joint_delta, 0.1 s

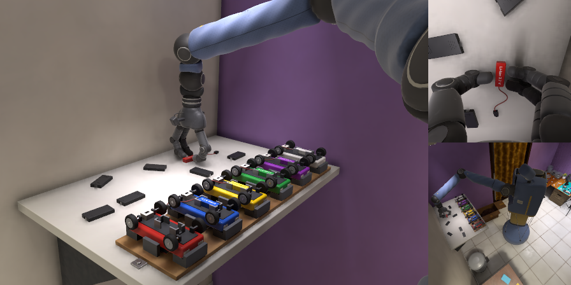R joints 23 104 -49 77 -68 18 119, 388 -1024 807, 0 0 -100, 68 -73 0, 24, tips 0 -24 159, 15 23 160, -15 23 160. Torso joints 589. Base. Camera 356 109 1231, -4 -95 -31, -100 3 3

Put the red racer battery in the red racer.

R500500500500500500500494t500503500i500495500m500495500
